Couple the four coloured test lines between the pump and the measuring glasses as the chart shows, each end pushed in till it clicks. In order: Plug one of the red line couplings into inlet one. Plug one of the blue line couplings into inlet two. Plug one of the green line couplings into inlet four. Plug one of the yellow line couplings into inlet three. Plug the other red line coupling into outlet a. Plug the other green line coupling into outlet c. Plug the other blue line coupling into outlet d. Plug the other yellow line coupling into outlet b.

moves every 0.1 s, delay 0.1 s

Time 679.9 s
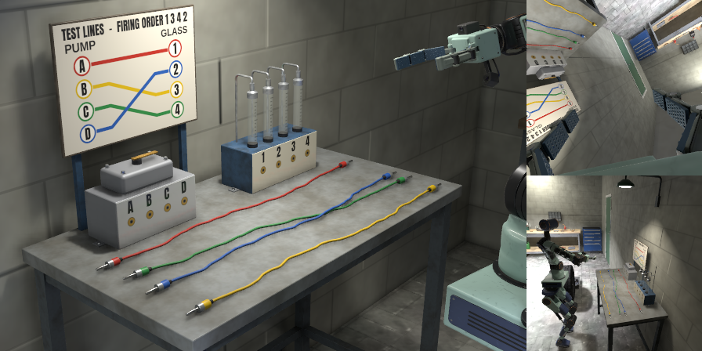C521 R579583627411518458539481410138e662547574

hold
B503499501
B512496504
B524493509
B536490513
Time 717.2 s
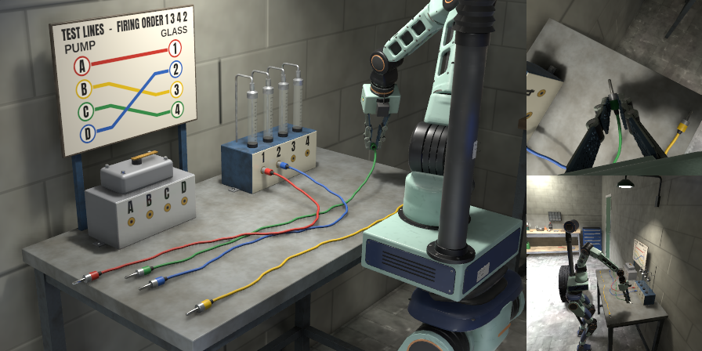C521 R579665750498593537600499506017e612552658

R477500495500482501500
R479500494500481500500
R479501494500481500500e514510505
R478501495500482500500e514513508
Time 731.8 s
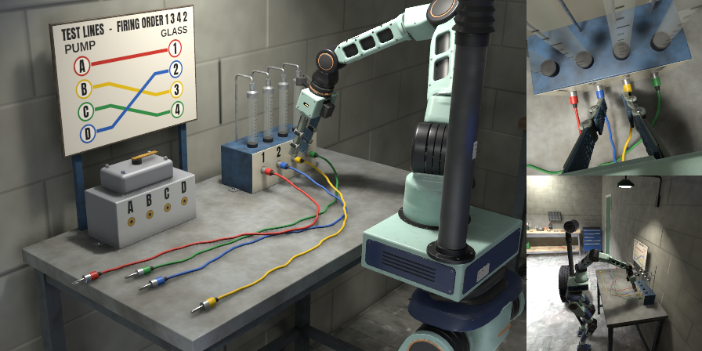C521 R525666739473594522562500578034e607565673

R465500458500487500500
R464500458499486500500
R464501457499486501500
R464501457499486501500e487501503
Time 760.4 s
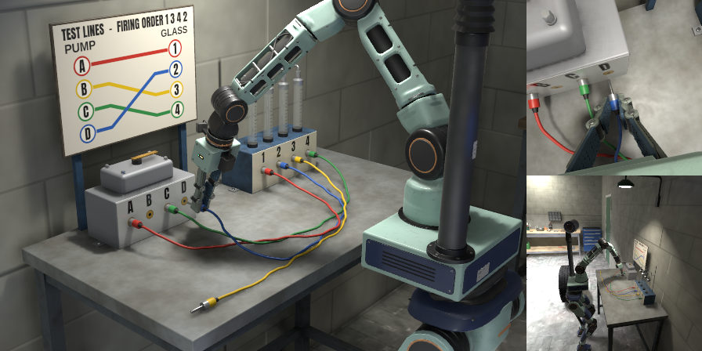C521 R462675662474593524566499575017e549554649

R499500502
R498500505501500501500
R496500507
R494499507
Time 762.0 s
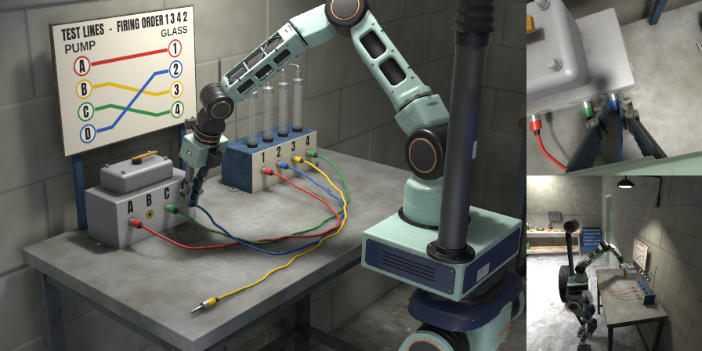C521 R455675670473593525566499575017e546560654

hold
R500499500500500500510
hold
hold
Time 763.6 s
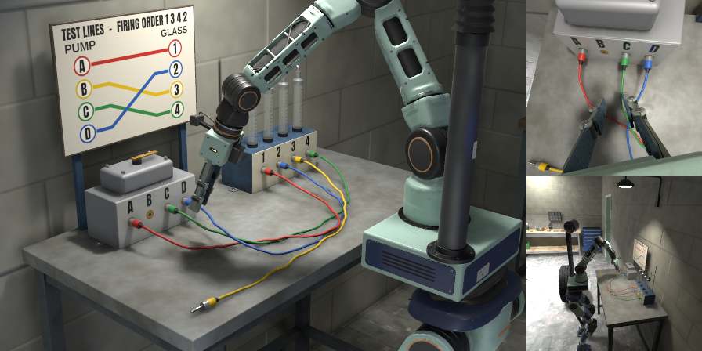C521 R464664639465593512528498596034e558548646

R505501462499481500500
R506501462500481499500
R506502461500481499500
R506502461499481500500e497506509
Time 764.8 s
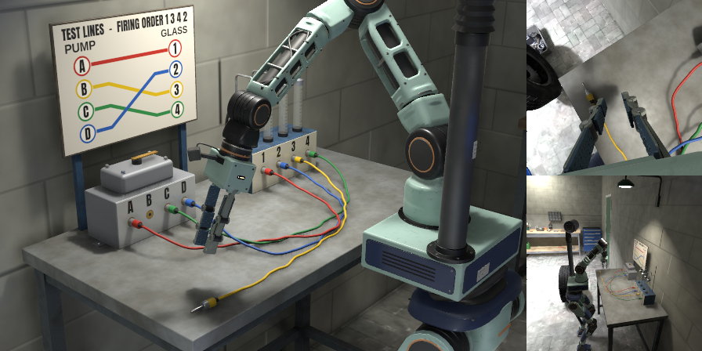C521 R471666591469594483448498585034e551554649

R506515462499483499500
R506518466500487500500
R505516476500493500500
R503511487
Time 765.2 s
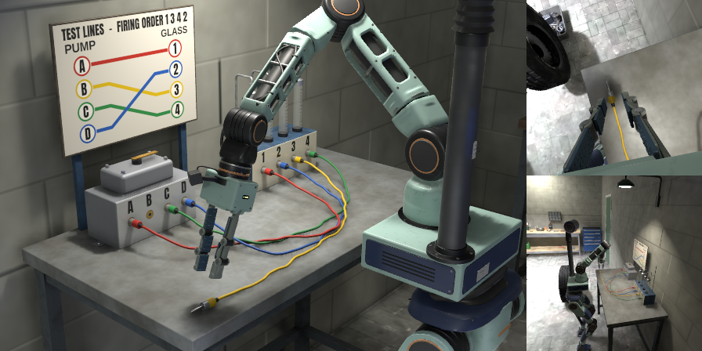C521 R474673574475594476428499569034e540560649

R501505495499499500500
hold
hold
hold
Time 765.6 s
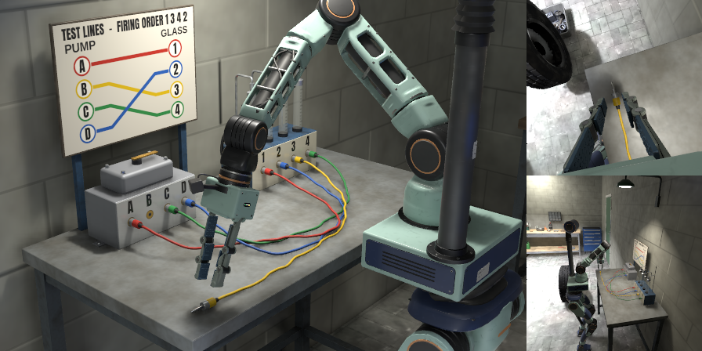C521 R474675572476594475427499568034e538561647

R499508500500501500500
R499517500
R498525498e486509494
R498527499500501500500e485510494
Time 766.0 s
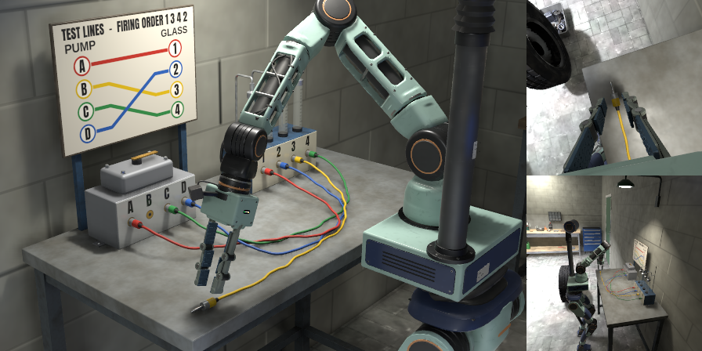C521 R474680571475594475428499569034e536562645

R499522500e488507493
R500514500e492504495
R500507500
hold
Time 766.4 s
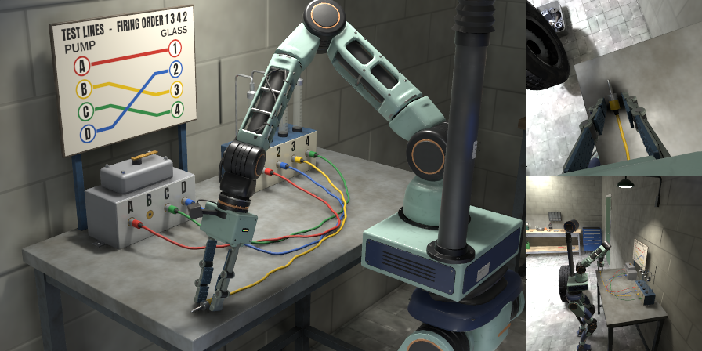C521 R473688571475594475428500570034e530566643

R500502500501500500490
R500502500501500500490
R500502500500500500490
R498502502500500500471
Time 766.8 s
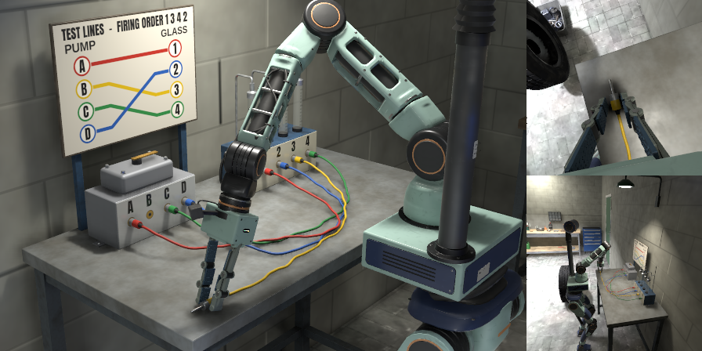C521 R474688571475594475428499569025e530565643

hold
hold
hold
hold
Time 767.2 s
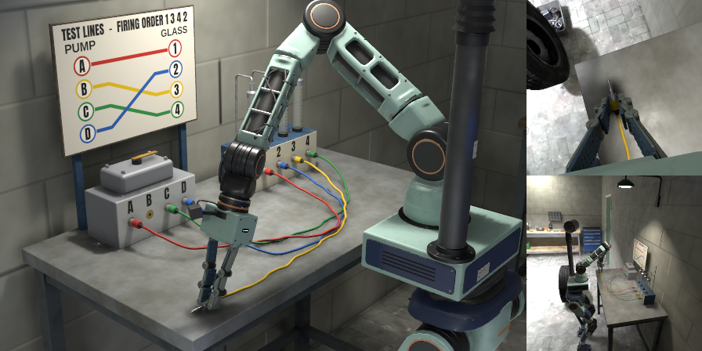C521 R474688571476594475428500569017e530566643

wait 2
R499488501500502500500
R497476503500505500500
R494472506500511500500
R489475509500516500500
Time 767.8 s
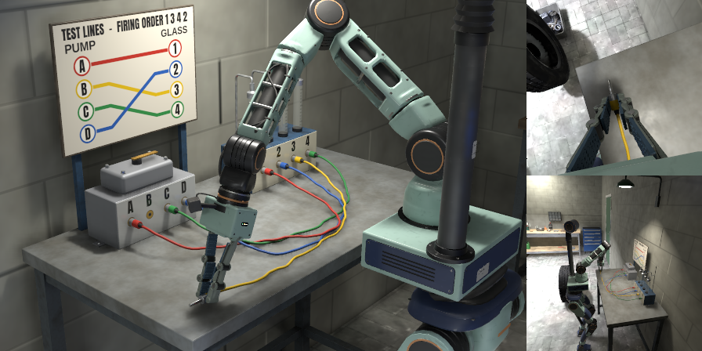C521 R473683572475594476430499572017e533563643

R484478513500519500500
R481480517500520500500e509489493
R478482520500520500500
R477484522500519500500
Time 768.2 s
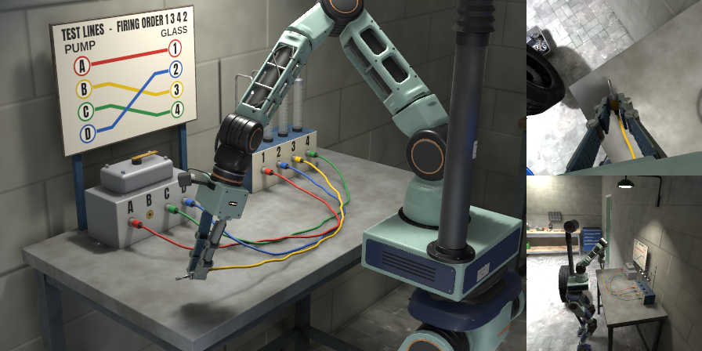C521 R468674576470594483449499586017e539556640

R478486525500519500500
R480489530500519500500
R483491534501519500500
R486494538501520500500e504498500
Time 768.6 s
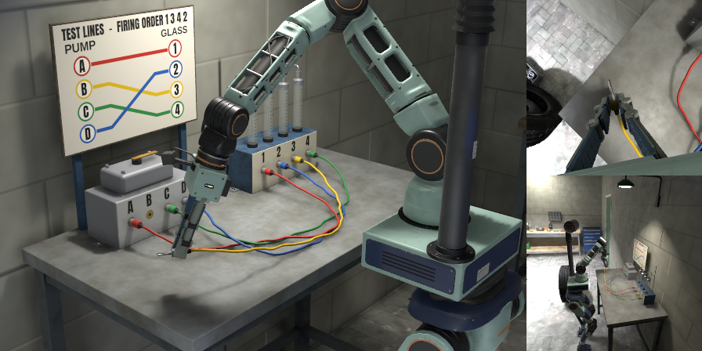C521 R458667587466594492476500597017e540554638

R489496539500520500500e504498501
R493499540500519500500e504497500
R496499539501519500500e504496499
R499500536501519500500
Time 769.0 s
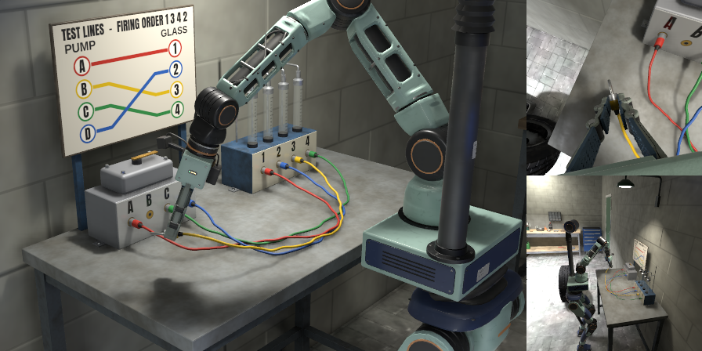C521 R452665605466594503509500600017e542553638

R500500535500520500500
R500501534500520500500
R498504534501520500500
R495509533501519500500
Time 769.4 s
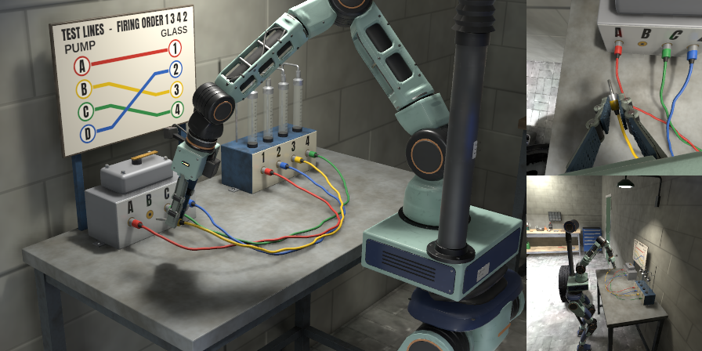C521 R452665621468594513538500592017e543552637

R490514534500519500500
R486517533500518500500
R484518526500512500500e482520508
R484515518e485518509
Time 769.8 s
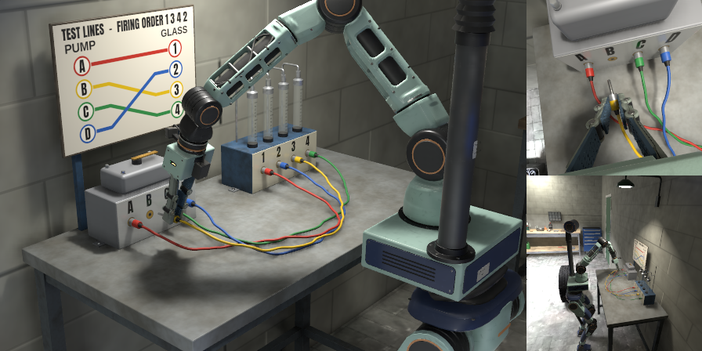C521 R449670634473594521560499580017e538556638

R490508510e492510505
R497502503
hold
hold
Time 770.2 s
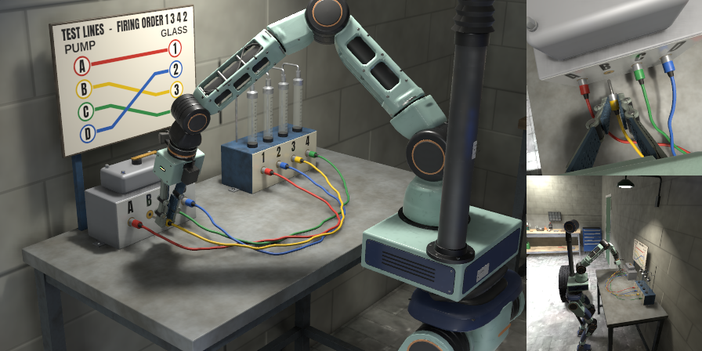C521 R444675641475594523566499575017e534561641

R498500503500501500500
R497500506
R496501507500501500500
R494500507
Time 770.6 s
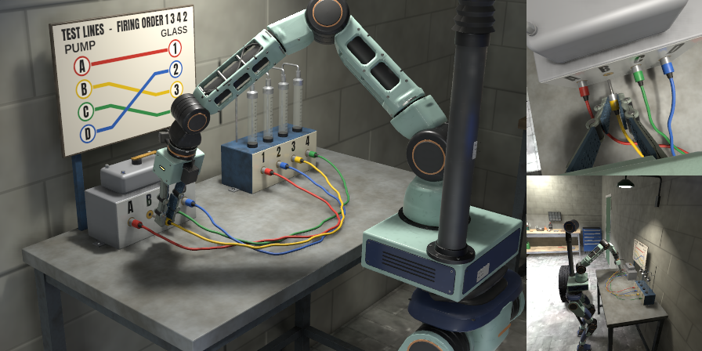C521 R443675642475594523566499575017e533561641

R492500507
R490500509
R489499510501500501500
R488498510
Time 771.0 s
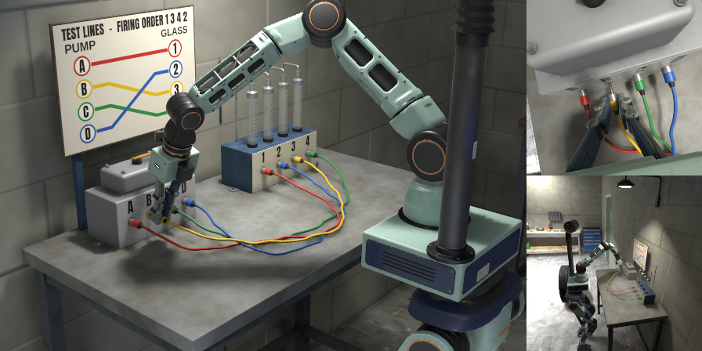C521 R440675645475594523566499575017e532564642

R486497512
R487497512
R486497513
R488497511
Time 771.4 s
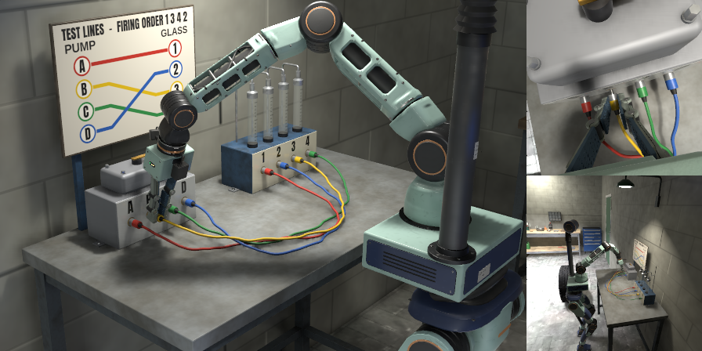C521 R438675647476594523567498575017e530567643

R497498503
R500500500
R501500500
hold
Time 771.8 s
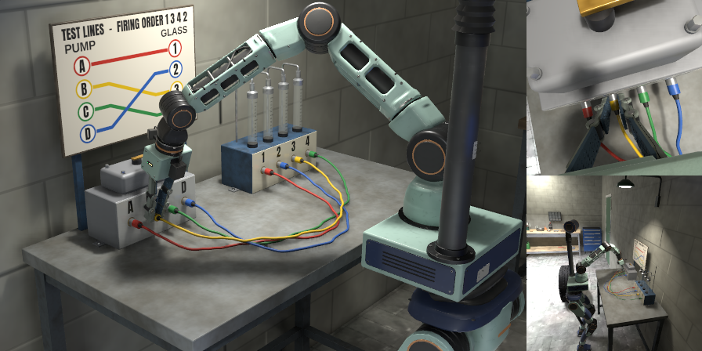C521 R436675649475594524566499575017e530567643

hold
R501500500500500500517
hold
hold
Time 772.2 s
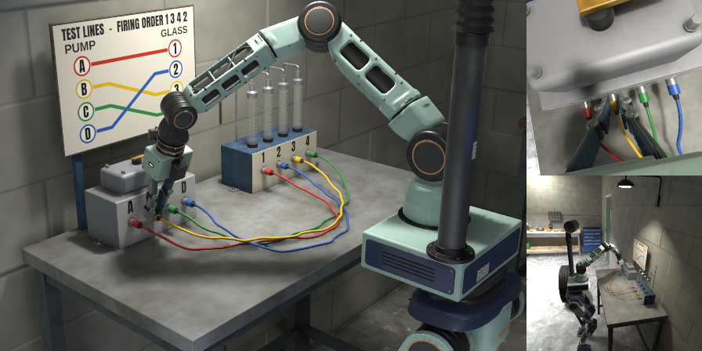C521 R436675649474594524566499575020e530566643

hold
R502495497
R507486494e508491499
R513476489e515483497
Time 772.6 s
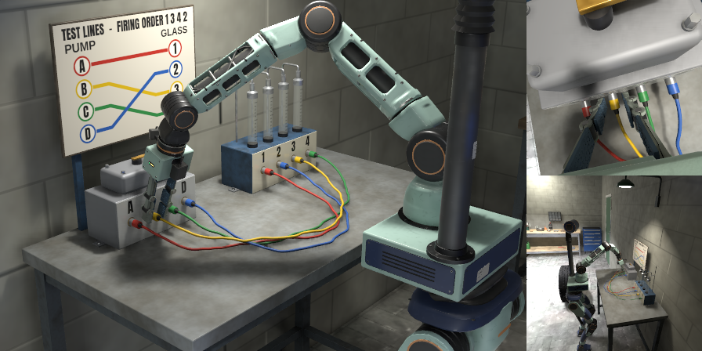C521 R437675648474594524566499575034e531565643

R519468484e520476492
R522464480500500500516e524473488
R524465478
R526467477500500499532
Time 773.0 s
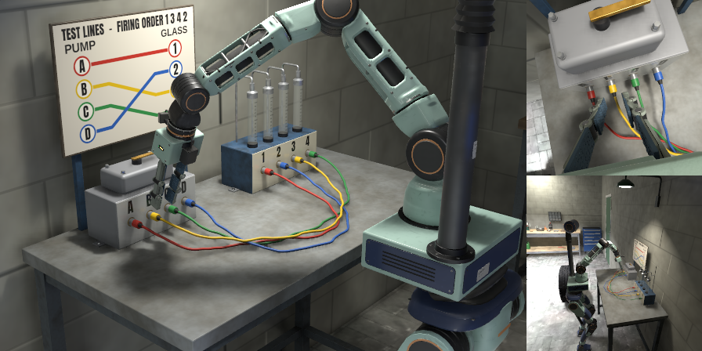C521 R443664643474593524566500575034e539556640

R526468478
R522473480500500499513
R516481486
R509489492
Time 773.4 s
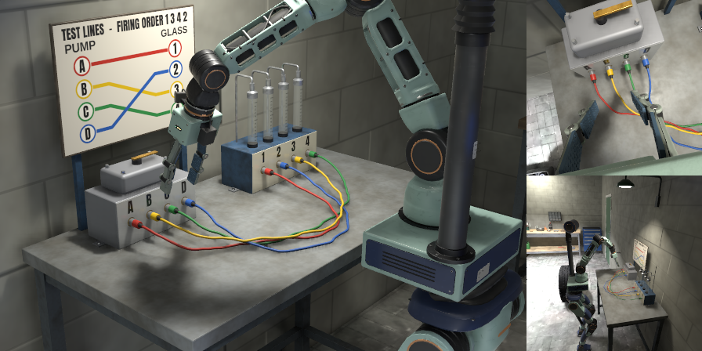C521 R453649633473593524566500575069e551545632

R503495496
hold
hold
hold
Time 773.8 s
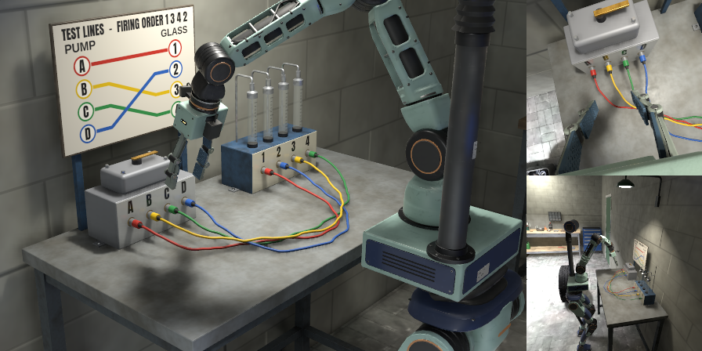C521 R457645630474593524566499575070e554543631

hold
hold
hold
hold
